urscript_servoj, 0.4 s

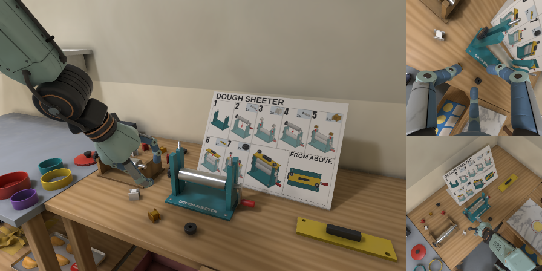R joints 19 4 136 59 -2 10, 401 -165 152, 47 -24 -85, -3 -96 26, 54, tips 0 -35 146, 30 17 146, -30 17 146. Torso joints 243. Base. Camera -35 -432 448, 89 25 -39, 26 -96 -2
servoj([0.3350, 0.0765, 2.3747, 1.0332, -0.0373, 0.1727])
rq_move(159)
set_thumb([0.000, -0.035, 0.146])
set_index([0.030, 0.017, 0.146])
set_middle([-0.030, 0.017, 0.146])
set_torso([0.243])
set_base([0.000, 0.000, 0.0000])

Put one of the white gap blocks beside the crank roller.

servoj([0.0149, 0.1776, 2.4426, 1.1935, -0.4596, 0.5227])
rq_move(178)
set_thumb([0.000, -0.031, 0.145])
set_index([0.023, 0.013, 0.145])
set_middle([-0.023, 0.013, 0.145])
